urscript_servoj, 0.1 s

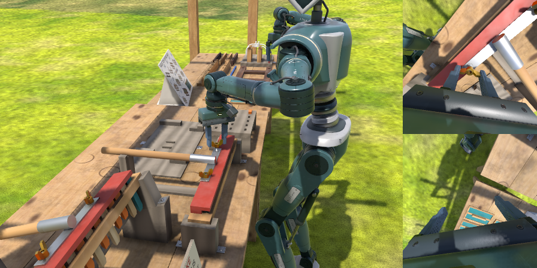R joints 110 98 -91 134 -79 106 -103, 266 -381 266, -1 0 -100, 64 77 -1, 110. L joints 93 111 -100 137 -96 86 165, 237 413 159, 1 0 -100, 66 75 1, 43. Torso joints 443. Base. Camera -235 1397 703, 43 -80 -43, -89 -46 -3
servoj([1.9209, 1.7163, -1.5853, 2.3367, -1.3703, 1.8501, -1.8000]) # right
rq_move(0) # right
servoj([1.6305, 1.9320, -1.7476, 2.3829, -1.6786, 1.4999, 2.8715]) # left
rq_move(156) # left
set_torso([0.443])
set_base([0.000, 0.000, 0.0000])

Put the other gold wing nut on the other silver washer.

servoj([1.6244, 1.9491, -1.7506, 2.3851, -1.6853, 1.4934, 2.8565]) # left
rq_move(179) # left
